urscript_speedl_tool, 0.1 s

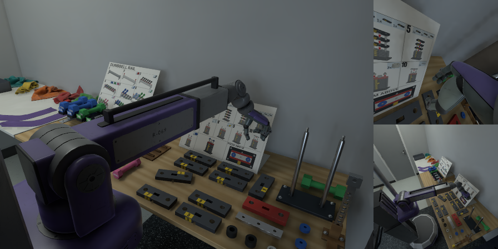R 294 455 896, 0 100 -2, 100 0 7, 46, tips 15 17 122, 23 78 123, 6 78 123, -9 31 78, -18 32 70. Base. Camera 630, 1 41 91, 100 -2 0

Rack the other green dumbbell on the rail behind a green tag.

speedl(in_tool([-0.084, 0.144, 0.015, 0.07, -0.47, -0.48]), a=5)
rq_move(130)
set_thumb([0.000, 0.000, 0.000])
set_index([0.000, 0.000, 0.000])
set_middle([0.000, 0.000, 0.000])
set_ring([0.000, 0.000, 0.000])
set_little([0.000, 0.000, 0.000])
set_base([0.000, 0.000, 0.00])
